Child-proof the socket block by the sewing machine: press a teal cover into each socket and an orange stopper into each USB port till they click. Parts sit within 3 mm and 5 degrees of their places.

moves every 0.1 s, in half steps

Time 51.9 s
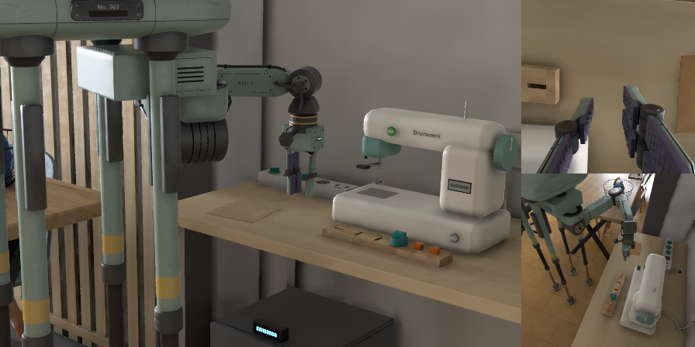C514 R528626721500600502426499567030e438570742

R567500387498612501500e616512532
R580500393496610501500e633506527
R591502404498604501500
R599502413498598501500
R601500423498590501500
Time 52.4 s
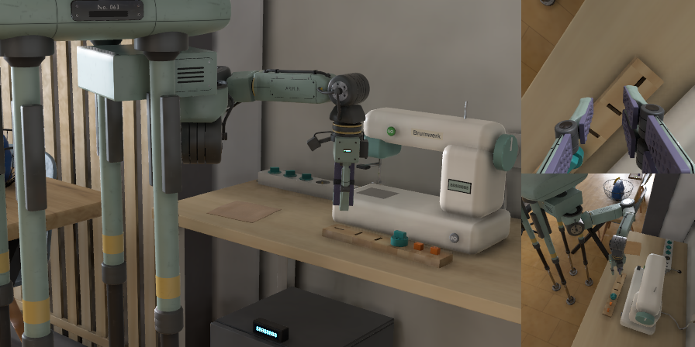C514 R551626696499600500513500599030e474572747

R601502434499582498500e630506481
R596504445499570498500e613504475
R586506457499556498500e596506471
R573510467499544498500e574512475
R558516477499530498500e554510479
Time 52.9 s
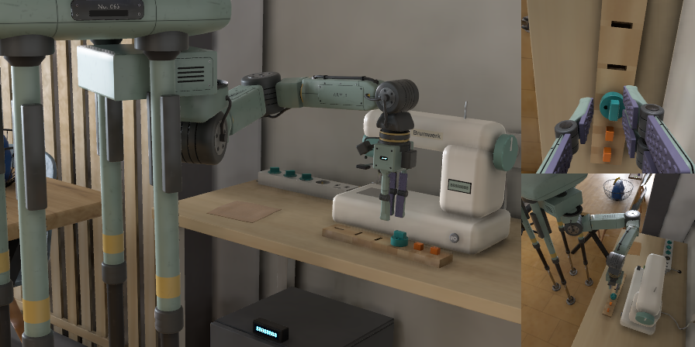C514 R573628683499600500562500578030e503574741

R540520486499520498500
R521524494
R506518500
hold
hold
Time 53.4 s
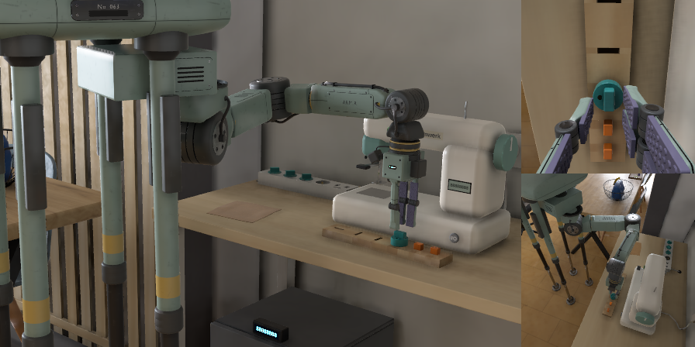C514 R577632682500600500567500574030e508576739

R500500500
hold
R500506500
R501516502
R501522502500502500494
R501524502
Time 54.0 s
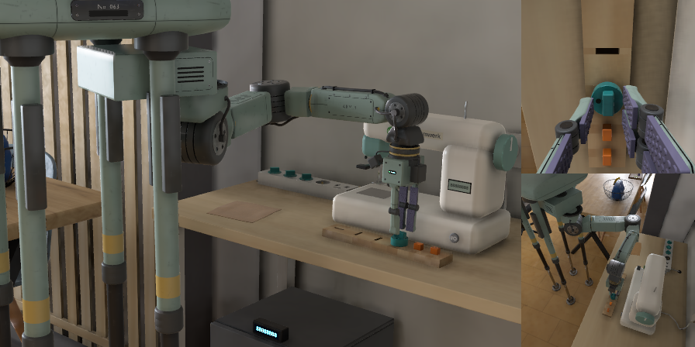C514 R577635682500600500567500574028e508578739

R500518500500500500489
R500512500
hold
R500502500
R500500500500500500481
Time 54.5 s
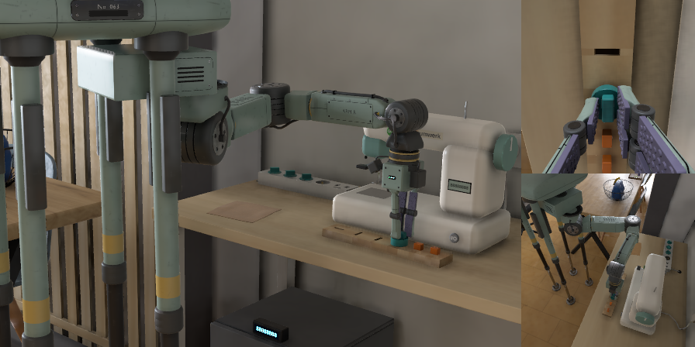C514 R577637682500600500567500574018e508579740

hold
hold
hold
hold
hold
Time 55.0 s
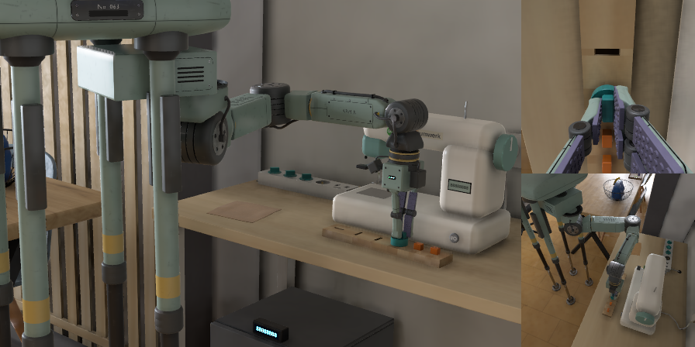C514 R577637682500600500567500574011e508579740

hold
hold
R500484500
R498466501500498500500
R485448506500486500500e488468503
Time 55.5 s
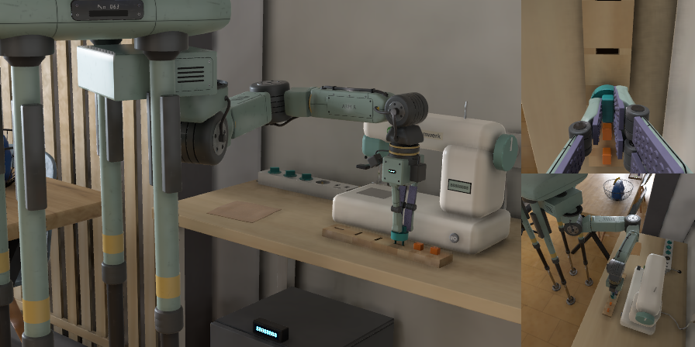C514 R577633682500600500566500575011e508578740

R468440513500472500500e470460510
R440448528500454500500
R412460544500436500500
R395476556500422500500e378482533
R390488565499412503500e364482526
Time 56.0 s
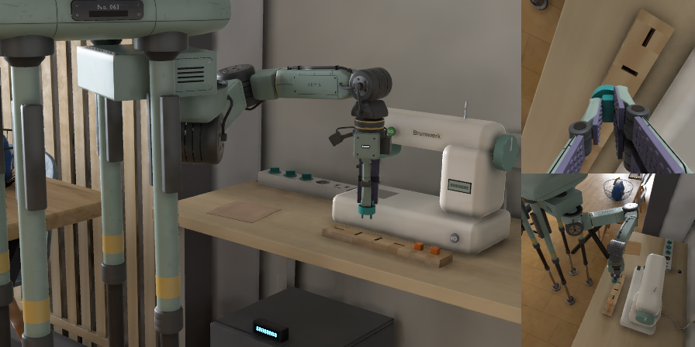C514 R557622692501600501518499598011e488570745

R389496574499402503500e351484516
R396500580499398503500e353490502
R404502590499392503500e350490491
R415500596501392502500
R430500601501394502500
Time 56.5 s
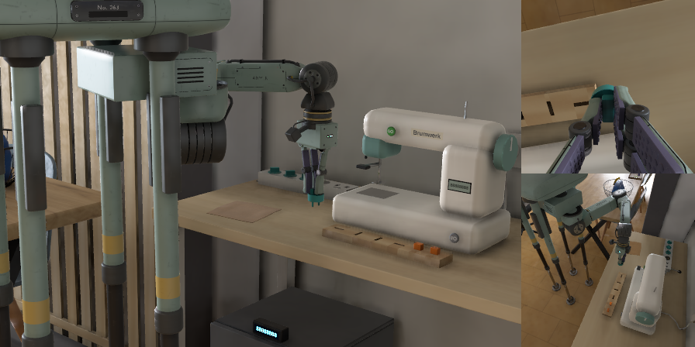C514 R532621715500600500431500572011e449568745

R443500606500392500500e404488469
R459500613500392500500e429484472
R470500619501390502500e455482479
R488500621501392502500e483482490
R501500622502394499500e504486499
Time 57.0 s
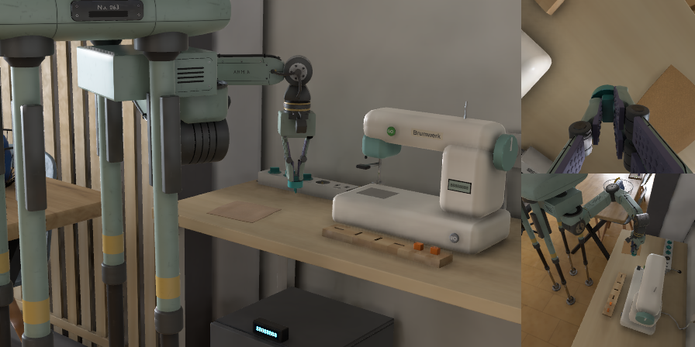C514 R523621745500600499402500482011e433564739

R517500624504394499500e526484507
R527500629503392501500e546484514
R539500626503398501500e564490520
R549500623504402499500e575496522
R554500614504412499500e583500521
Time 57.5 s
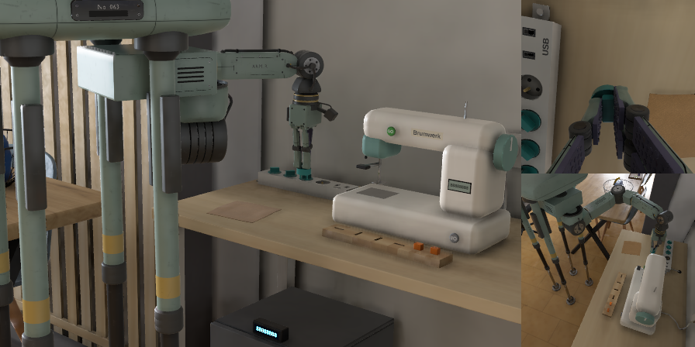C514 R531622778500600499457499410011e446562743

R555502601504424499500e586502517
R554506586504438499500
R548512573504450499500
R540518557502462499500
R532522543502474499500
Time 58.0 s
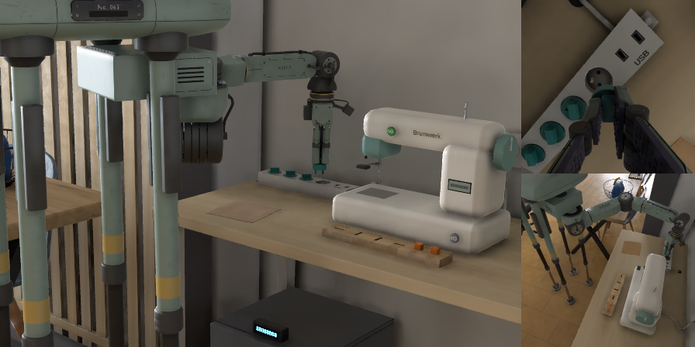C514 R543624798500600499504499400011e467565746

R520526522503486501500
R509526507
R504516500
hold
hold
hold
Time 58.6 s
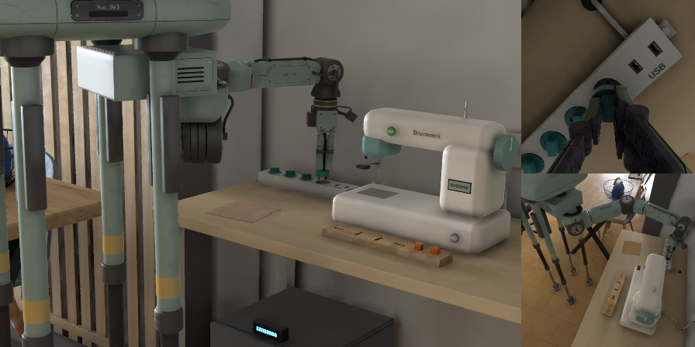C514 R544628800500600501508501400011e471568747

hold
hold
R500510500
R502520499
R502524499
R500520500e498506501
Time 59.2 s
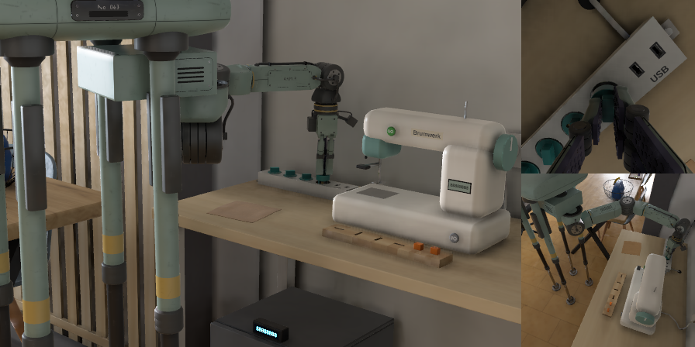C514 R545632800500600500508500400011e471570747

R500518500e497500499
R500516500
R500516500
R500516500
R501514502
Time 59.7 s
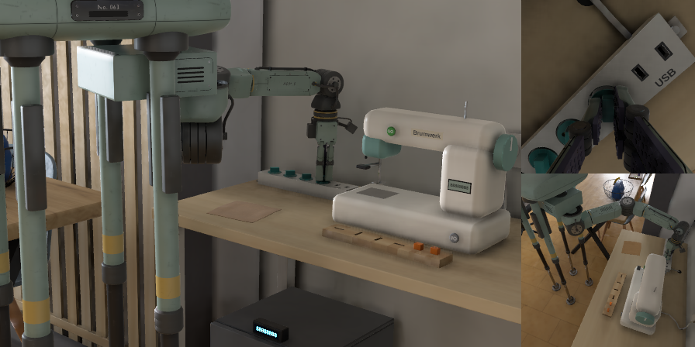C514 R545636800500600500508500400011e471571747

R501512502
hold
hold
R500514500
R500520500
R500528500
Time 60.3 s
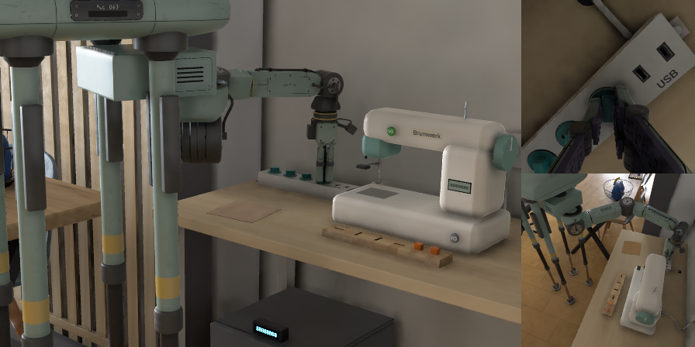C514 R545637800500600501508501400011e471572748

R500534500
R500526500
R500518500
R500508500
R500500500
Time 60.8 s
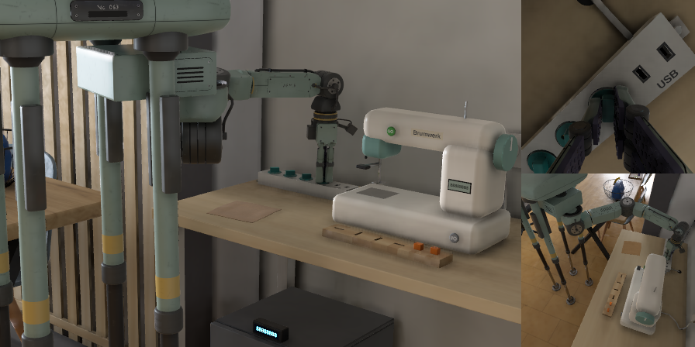C514 R545637800500600501508501400011e471572748

R500498500
hold
hold
R500498500500500500510
R500498500500500500507
hold
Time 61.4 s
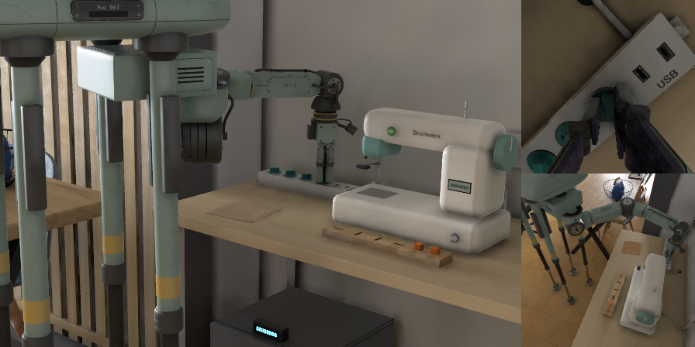C514 R545637800500600500508500400016e471572748

hold
R500490500500500500512
R500474500
R491460488500508500500e483474496
R474458467500522500500e457466495
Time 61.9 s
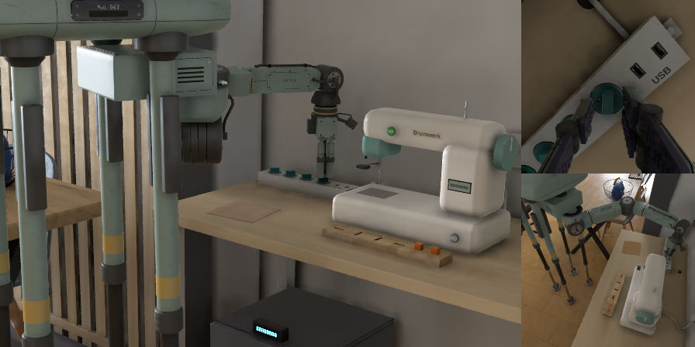C514 R544632799500600500506500400030e470569747

R455462440500540500500e426468493
R443474415498556501500e404476486
R436486398498570501500e396484481
R434496382498584501500e396490477
R441500377498590501500e406500475
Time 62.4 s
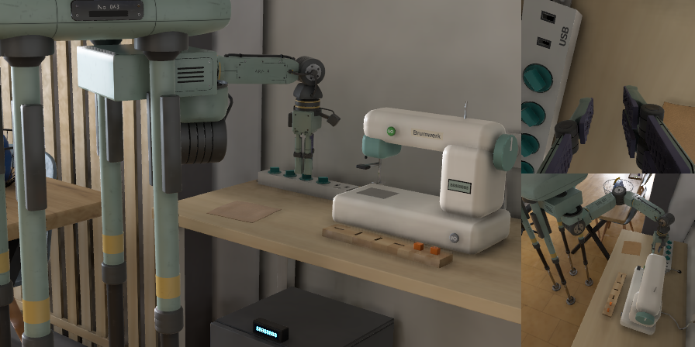C514 R530626777501600501454501411030e446563743

R451502371499596503500e421504475
R461502365497604503500e440506479
R475502361497610503500e460510486
R493502363496610501500e483512496
R513502364496612501500e510514509
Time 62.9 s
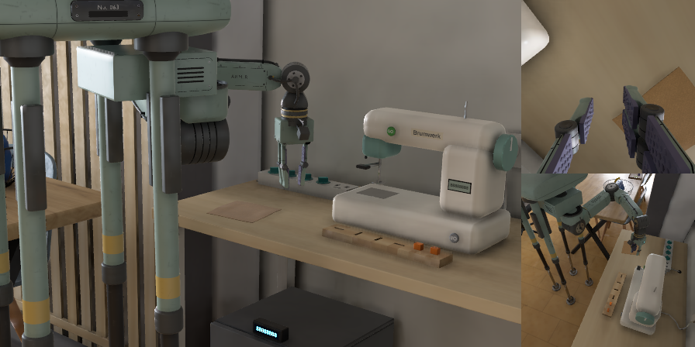C514 R522626742500600501401501483030e432564738

R532502365496614501500e543512522
R549502369499616503500
R564500380498614501500
R578500387498612501500e629514533
R591500393498612501500e650512525
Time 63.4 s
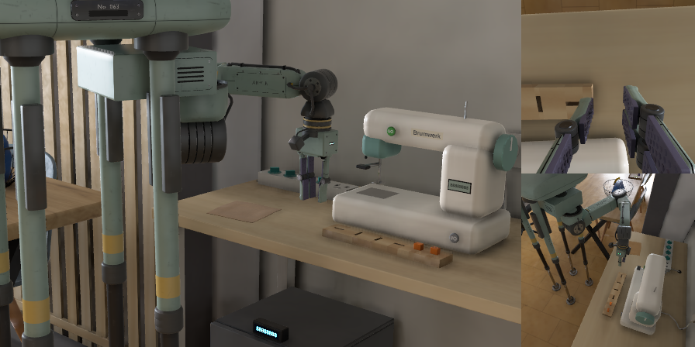C514 R536626710500600501434499575030e453567745

R598502401498608501500e659510510
R602502410498602501500e656514496
R609500416497598499500e650514483
R613500421499592498500e645512470
R610504431499582498500e631510461
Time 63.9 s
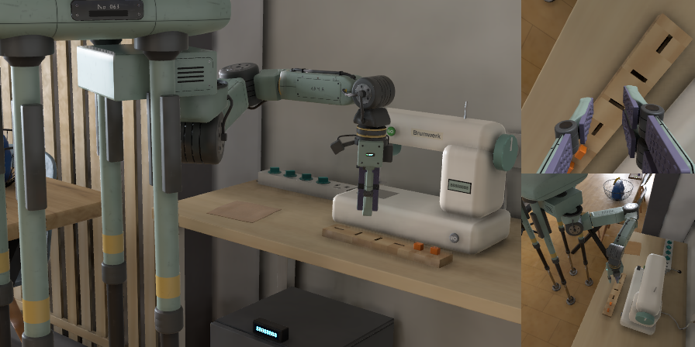C514 R563626686499600500521500598030e494570744

R599510441499570498500e610514458
R589516452499556498500e590516460
R571524463499544498500e571516463
R552532475499532498500
R533534487499522498500
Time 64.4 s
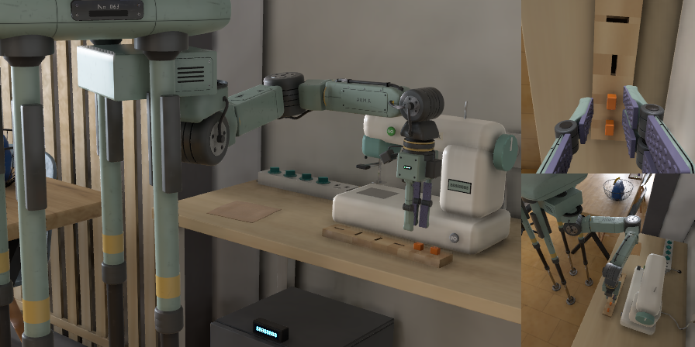C514 R584631674499600500565501576030e517574734

R516532496
R504522500
R501510502
hold
hold
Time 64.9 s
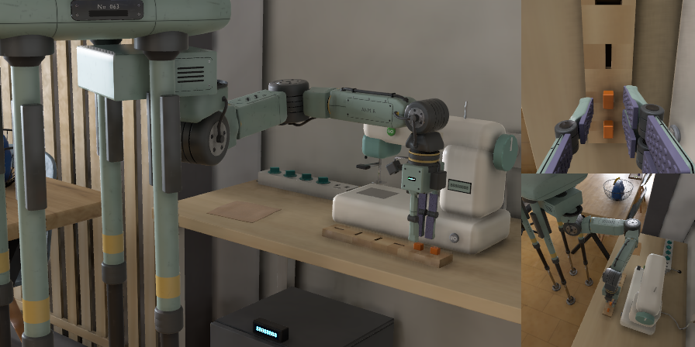C514 R586636674500600500568500574030e518576733

R499510503500504500500
R499518503500506500494
R500520500
R500518500500502500489
R500514500
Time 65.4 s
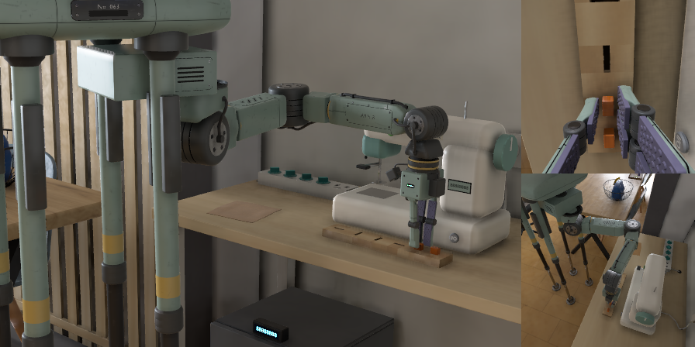C514 R586640674500600500570500571019e518579734

R500508500
R500504500
hold
hold
R500500500500500500481
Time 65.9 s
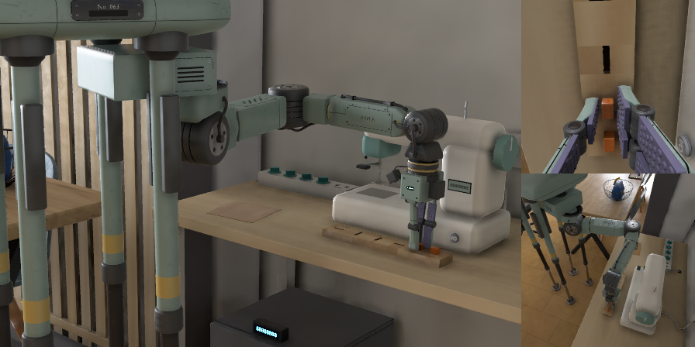C514 R586641674500600500570500571019e518579734

hold
hold
hold
hold
hold
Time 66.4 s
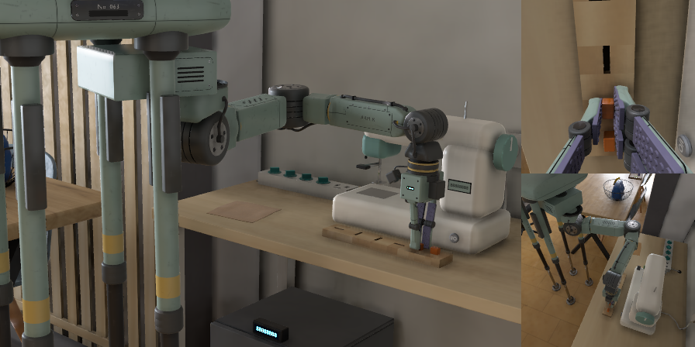C514 R586641674500600500570500571011e518579734

hold
hold
R500482500
R496464501500498500500
R482450509500492500500e482470509
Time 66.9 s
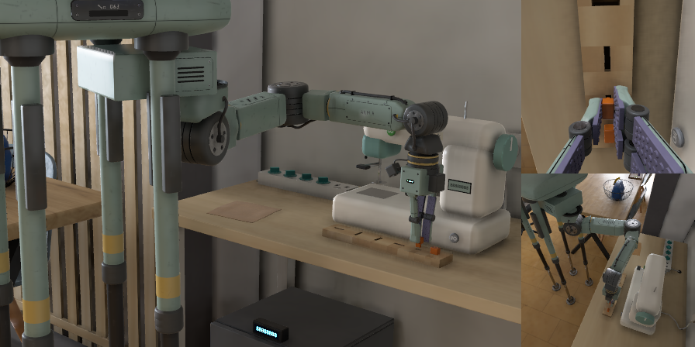C514 R585636674500600500569500572011e518578734

R463446521500486500500e464466518
R435452537500480500500e437470531
R413464552500474500500e409480542
R398480564500470500500e385490548
R392492571499466503500e376494540
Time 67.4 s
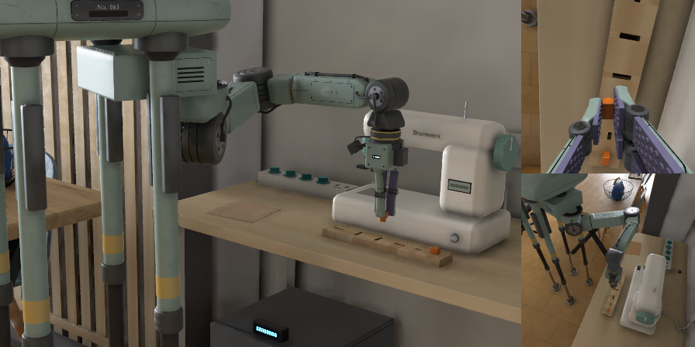C514 R565626686501600500552499586011e498571743

R391498578499460503500
R394500581501458502500
R399502587501456502500
R404502594501454502500e351504499
R411502602499454503500e361504486
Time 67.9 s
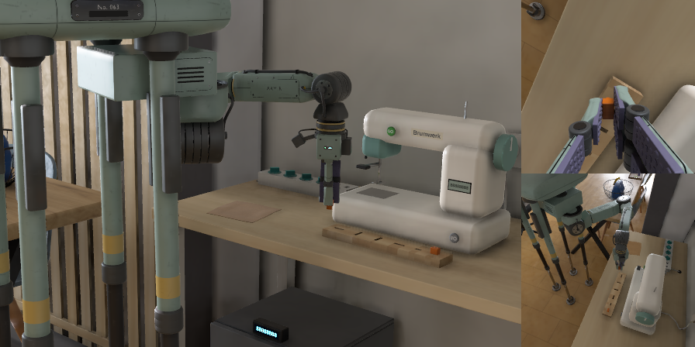C514 R538626709501600500515500599011e460573747

R424500607499454503500e373506479
R441500616501454502500e401510477
R455500625501452502500e425504478
R476500630501454502500e458500486
R496500631502454499500e491494495
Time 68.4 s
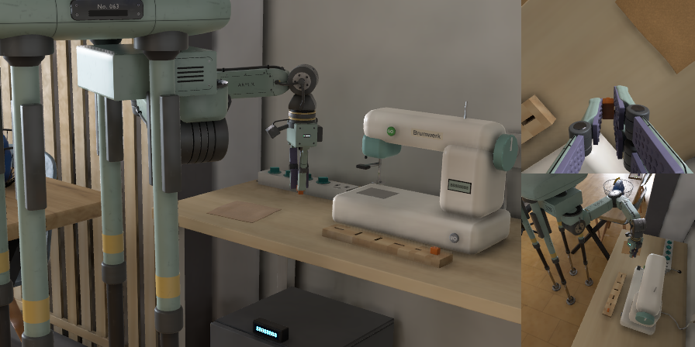C514 R526626740500600499473501596011e437575742

R519500630502456499500
R537498627502458499500
R552500621503458501500
R563500617504460500500e583492521
R569502604504466499500e586492517
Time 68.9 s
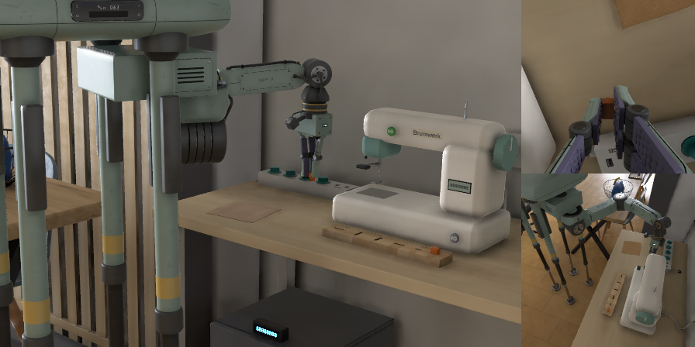C514 R537626772499600499439500579011e449574746

R570504595504470499500e594496514
R568508580504474499500e590502510
R563512567504480499500e581504504
R551516553504484499500
R539522538502490499500
